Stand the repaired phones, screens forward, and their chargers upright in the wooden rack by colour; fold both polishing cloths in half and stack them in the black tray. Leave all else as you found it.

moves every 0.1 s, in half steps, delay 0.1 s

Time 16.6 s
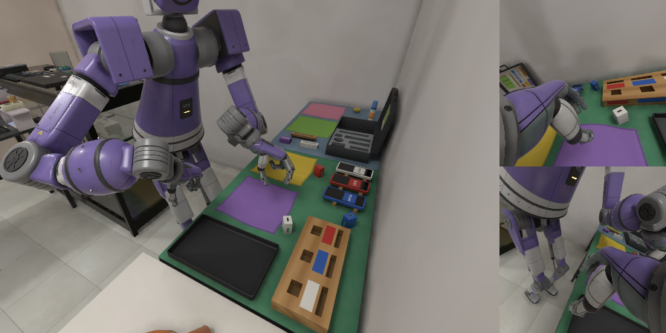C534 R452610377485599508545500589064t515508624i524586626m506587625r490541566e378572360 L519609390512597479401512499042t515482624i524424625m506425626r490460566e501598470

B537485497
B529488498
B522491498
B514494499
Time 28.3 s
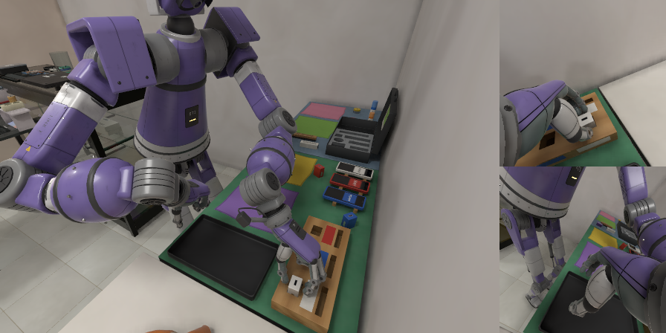C534 R459610360485599508546500589064t515508624i524586626m506587625r490541566e387572341 L523625322494596473410507543034t515478624i523429625m506429625r490460565e520577420

L509470513502506499500t500508500i500491500m501491500
L519470526503516498500t500513500i500486500m500486500
L534478550505528496500t500516500i500484500m500484500
L552486571505540496500t500514500i500487500m500487500
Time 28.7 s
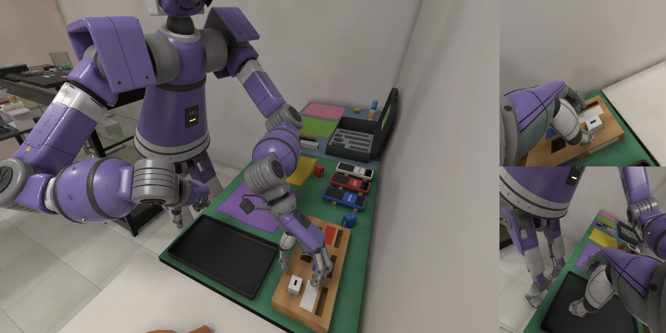C534 R459610360485599508546499589064t515508624i524586626m506587625r490541566e387572341 L526619326494597475414507550055t515487624i523418626m506418625r490460565e525575423

L561494584506548495500r500500501e587482603
L565496586505552494500e583468608
L566498588505552494500e573460608
L566500588505552494500e562454603
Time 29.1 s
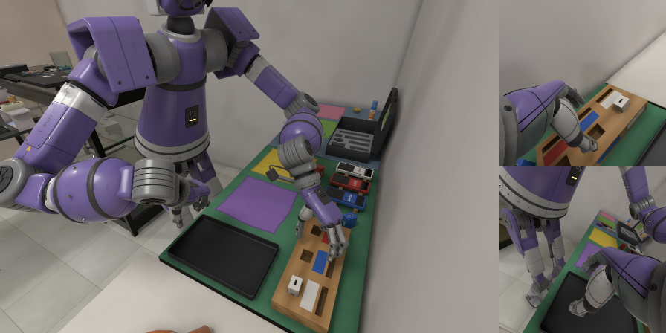C534 R459610360485599508546499589064t515508624i524586626m506587625r490541566e387572341 L538617343491598481436508576076t515499624i523408626m507408625r490460566e542572443

L567502590505554494500e554446599
L567502590505556494500e545438589
L567504590505554494500e535436579
L566504588505552494500
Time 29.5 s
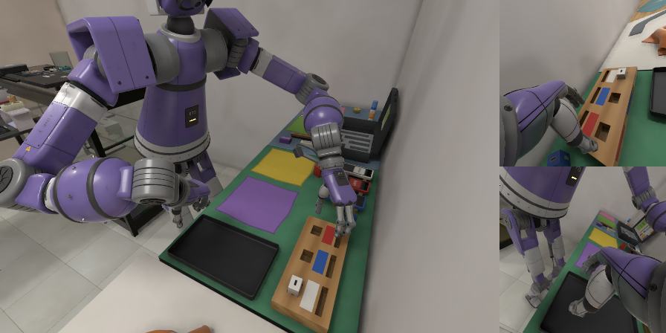C534 R459609360485599508546500589064t515508624i524586626m506587625r490541566e387572341 L552618362491599489470508595076t515499624i523408626m507408625r490460566e553561463

L568508587504552492500
L568508584504552492500
L567510585504554492500
L564510582504554492500
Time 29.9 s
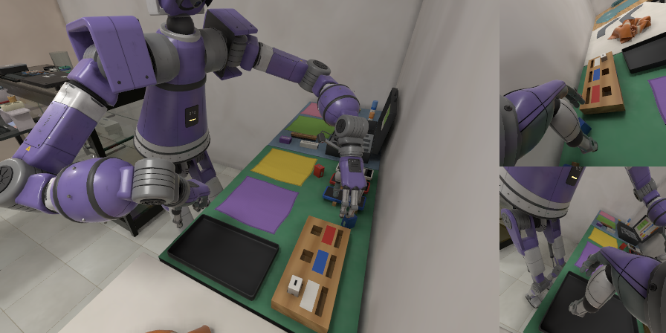C534 R459610360485599508546500589064t515508624i524586626m506587625r490541566e387572341 L566620381494600495507505600076t515499624i523408626m507408625r490460566e557552475

L558514577504552492500
L551516567503546493500
L539516551503538493500
L527516537502528496500
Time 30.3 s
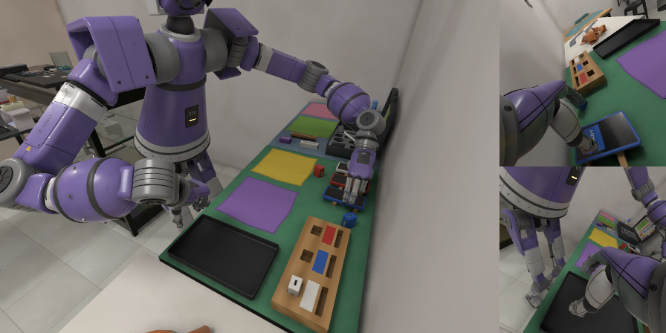C534 R459610360485599508546500589064t515508624i524586626m506587625r490541566e387572341 L577622396498600499541502591076t515499624i523408626m507408625r490460566e556553478

L514510519502516496500
hold
hold
hold
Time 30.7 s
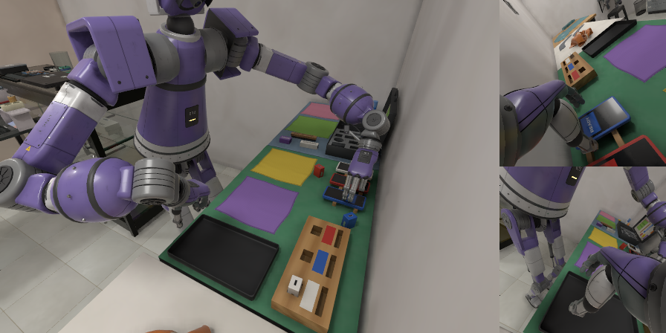C534 R459610360485599508546500589064t515508624i524586626m506587625r490541566e387572341 L580624400500600500550500586076t515499624i523408626m507408625r490460566e556554477

L499512498
L499524498
L500528500
L500524500
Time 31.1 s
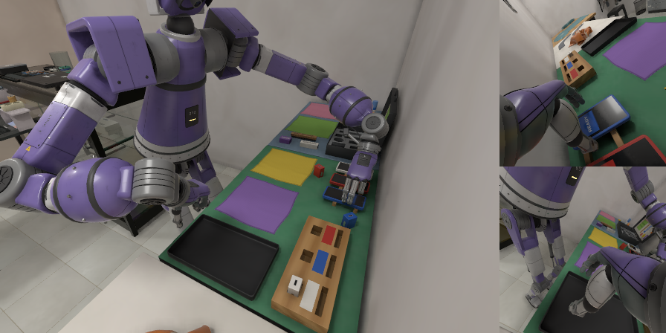C534 R459610360485599508546500589064t515508624i524586626m506587625r490541566e387572341 L580627400500600500550500587076t515499624i523408626m507408625r490460566e556555476

L500522500
L500518500
L500514500
L500512500t500496500i500502500m500503500
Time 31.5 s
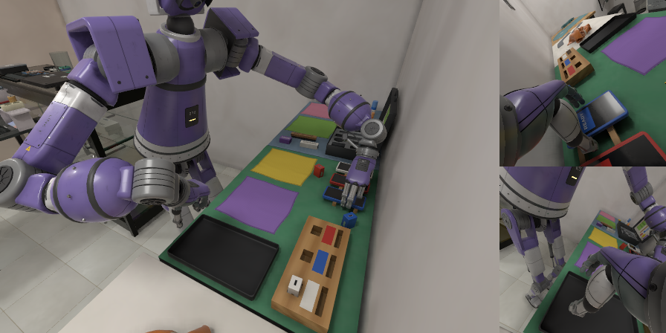C534 R459610360485599508546500589064t515508624i524586626m506587625r490541566e387572341 L580631400500600500550500587076t515499624i523408626m507408625r490460566e555557474

Lt500494500i500504500m500505500
Lt500494500m500505500
Lt500495500i500504500m500505500
Lt500495500i500504500m500505500
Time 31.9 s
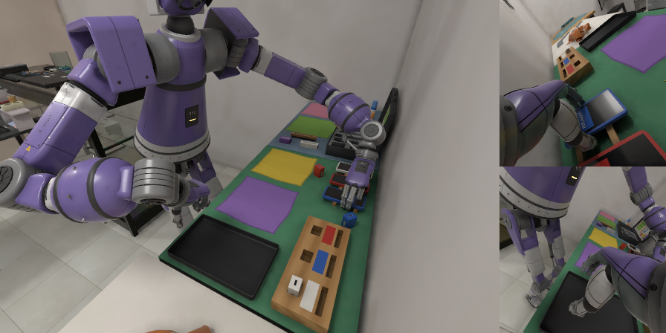C534 R459610360485599508546500589064t515508624i524586626m506587625r490541566e387572341 L580633400500600500550500587066t515493624i523411626m506413625r490460566e554558474

Lt500495500i500504500m500505500
Lt500501500i500504500m500500501
Lt500501500i500504500
L500500500501500502500t500492500i500502500m500504499r500500499
Lt501476498i500508500m500511498r500500497
Lt502464493i499515498m499517496
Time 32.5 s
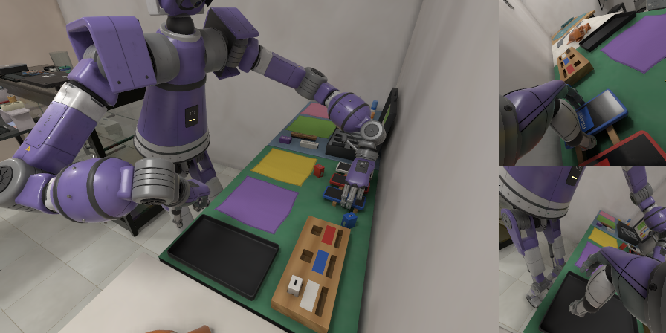C534 R459610360485599508546500589064t515508624i524586626m506587625r490541566e387572341 L580633400500600500550500587062t515492624i523416626m506415626r490460566e554558474

Lt503463492i499517498m499518496r500500497
Lt503463491i499519497m499520495r500500497
hold
Lr500500497
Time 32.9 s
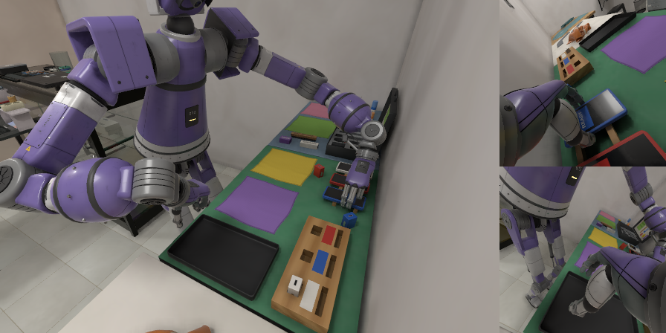C534 R459610360485599508546500589064t515508624i524586626m506587625r490541566e387572341 L580633400500600500550500587058t515489624i524416625m506416625r490459562e555558473

L500492500r500499497
L499484498498500497500e505486511
L493472490493500487500m500519496r500499497
L485464479488498479500
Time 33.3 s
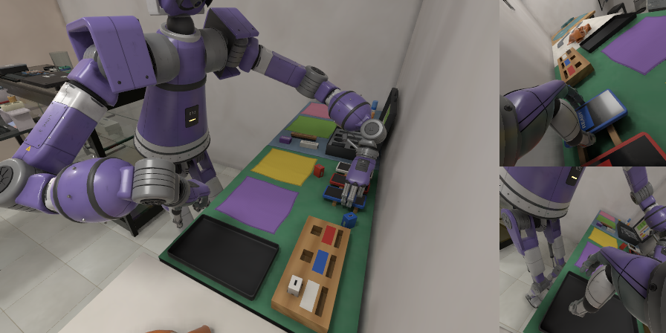C534 R459610360485599508546500589064t515508624i524586626m506587625r490541566e387572341 L580631399502600499550500587058t515489624i524416625m506416625r490459558e555557474

L475452462482498469500
L465448449479498461500r500499499
L460450438477500458500
L457456434475500459500e506484505
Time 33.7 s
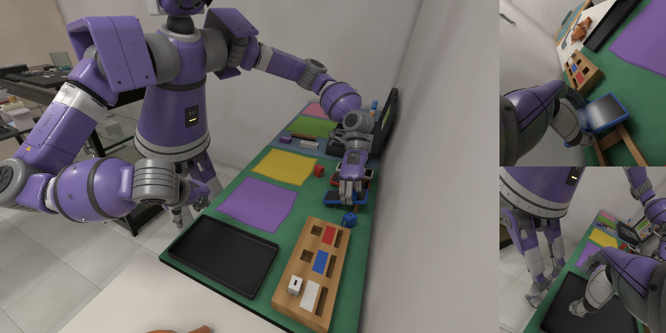C534 R459610360485599508546500589064t515508624i524586626m506587625r490541566e387572341 L575621390526596487549499587058t515489624i524416625m507416625r490458556e556552482

L456460433475500459500e501502494
L453466432475500459500e487540489
L454470430474500457500e472574481
L454476422474498454500e461592467
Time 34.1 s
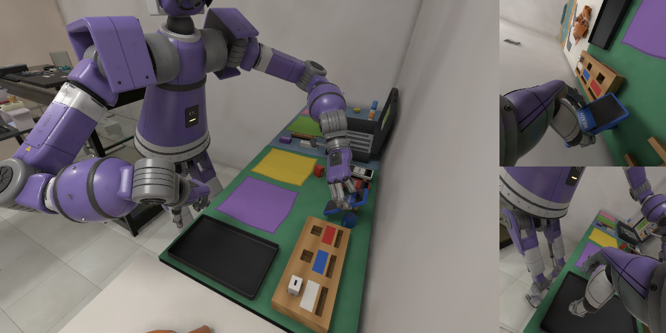C534 R459610360485599508546500589064t515508624i524586626m506587625r490541566e387572341 L567613375552580471549499587058t516489624i524416625m507416625r490457556e555554482

L452474414471498450500e452600451
L450480410471498447500
L448486412471496447500
L448492412471496447500
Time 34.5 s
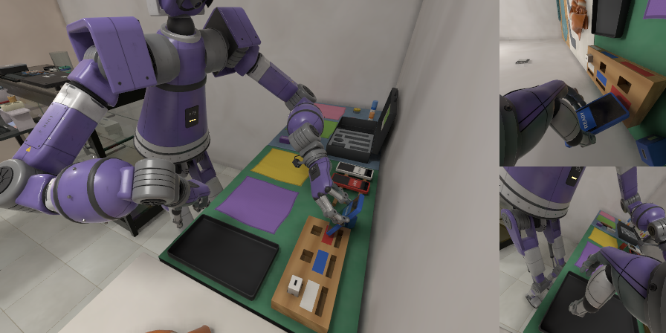C534 R459610360485599508546500589064t515508624i524586626m506587625r490541566e387573341 L557607357576550458548500588058t516489624i524416625m507416625r490457556e546573473

L454502420475496452500
L460508431478498456500
L469512443483498463500e422546450
L478518459486498471500e436532463
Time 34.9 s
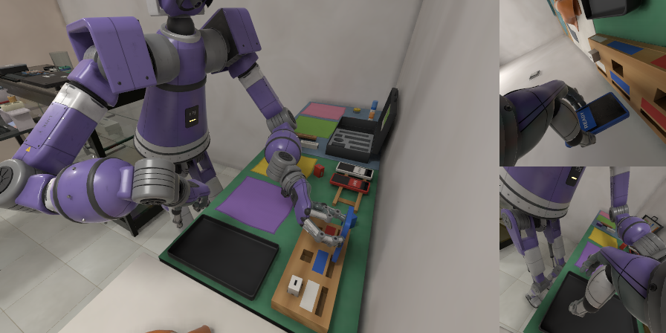C534 R459610360485599508546500589064t515508624i524586626m506587625r490541566e387572341 L548605340587515454547501588058t516489624i524416625m507416625r490457556e528590459

L484518472490500475500
L492514489
hold
L501502502
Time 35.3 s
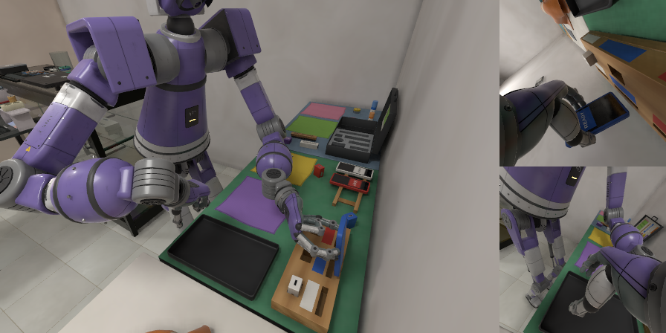C534 R459610360485599508546500589064t515508624i524586626m506587625r490541566e387572341 L545607335588500453547500588058t516489624i524416625m507416625r490457556e518595453

hold
hold
hold
L500502503502500503500
L496502505505502511500
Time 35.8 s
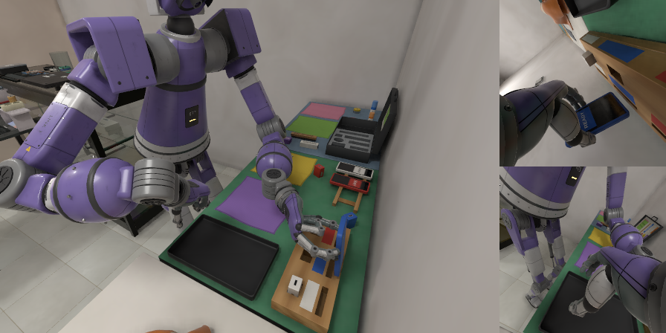C534 R459610360485599508546500589064t515508624i524586626m506587625r490541566e387572341 L546607335589501453547500589058t516489624i524416625m507416625r490457556e518595453

L494504505506504515500
L495506504505504514500
L500510503503502508500
L501510502
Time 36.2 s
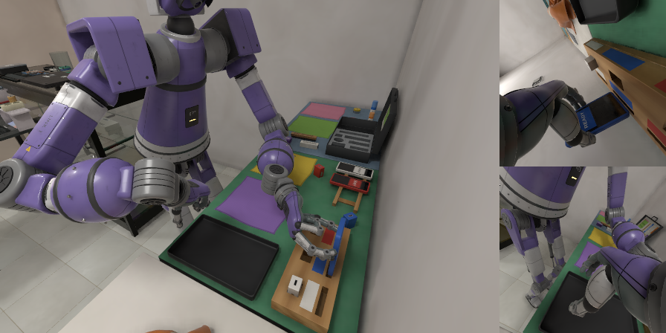C534 R459610360485599508546500589064t515508624i524586626m506587625r490541566e387572341 L545609336587511452549501587058t516489624i524416625m507416625r490457556e520594454

L500512500
L500510500
L500512500
L500512500
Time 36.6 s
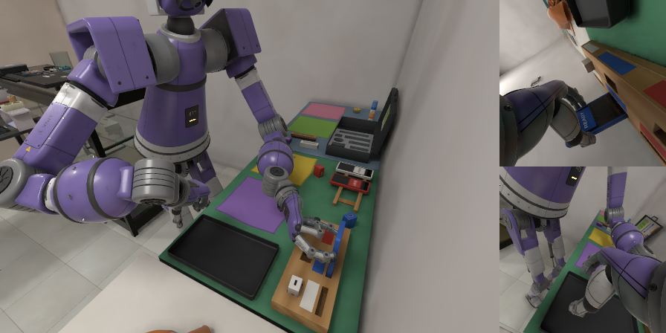C534 R459610360485599508546500589064t515508624i524586626m506587625r490541566e387572341 L545611336587511452549501587058t516489624i524416625m507416625r490457556e520595454

L500512500
L500510500
L497510500
L500512500
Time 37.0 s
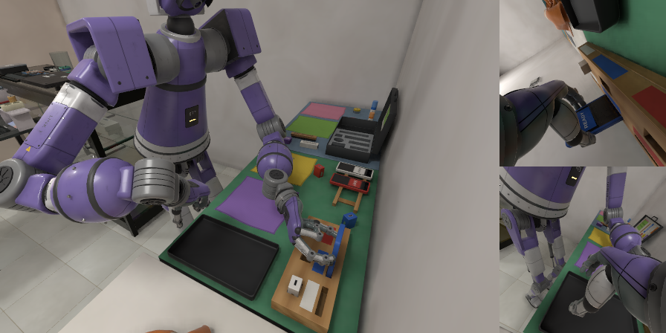C534 R459610360485599508546500589064t515508624i524586626m506587625r490541566e387572341 L545614336587511452549501587058t516489624i524416625m507416625r490457556e518595454

L500510500
L500506500
L500502500
hold
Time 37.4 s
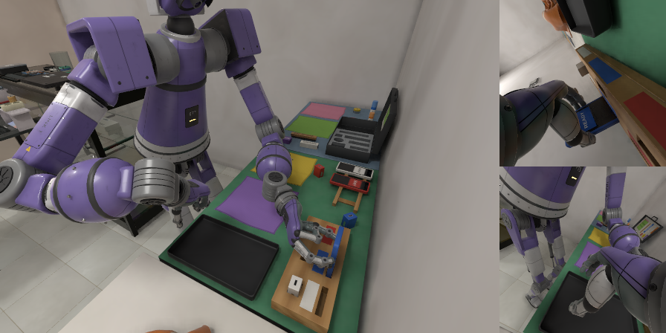C534 R459610360485599508546500589064t515508624i524586626m506587625r490541566e387572341 L545615336587511452549501587058t516489624i524416625m507416625r490457556e517596454

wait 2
Lt502472495i498514499m499514498
Lt501490500i499505500m500505500
Lt500501500i500499500m500499500
Lt500501500
Lt500501500i501498500m500498500
Lt500501500i500498500m500498500
Lt500506500i500495500m500495500r500501502
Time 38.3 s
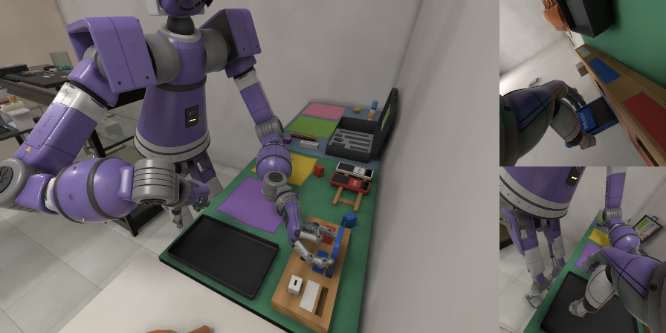C534 R459610360485599508546500589064t515508624i524586626m506587625r490541566e387572341 L545615336587511452549501587063t515492625i524414625m507414626r490457556e517596454

Lt500508500i500493500m500493500r500501505
Lt500505500i500496500m500495500r500501505
Li499500500m500499500r500501506
L498500501t500499500m500502500r500501505
